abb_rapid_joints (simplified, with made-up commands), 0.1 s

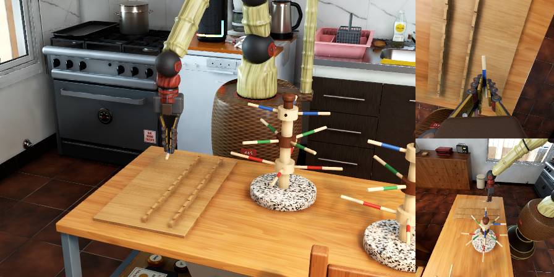R joints 23 12 37 90 -1 41 -31, 532 -214 96, -1 -1 -100, 17 -99 1, 8. Torso joints 177. Base. Camera 2093 287 795, -90 -21 -38, -23 97 0
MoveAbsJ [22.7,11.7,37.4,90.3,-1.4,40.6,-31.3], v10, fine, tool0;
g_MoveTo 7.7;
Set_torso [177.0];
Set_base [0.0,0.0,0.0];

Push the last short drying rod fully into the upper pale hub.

MoveAbsJ [20.0,11.5,36.4,89.8,-1.8,42.6,-37.7], v200, fine, tool0;
g_MoveTo 0.5;
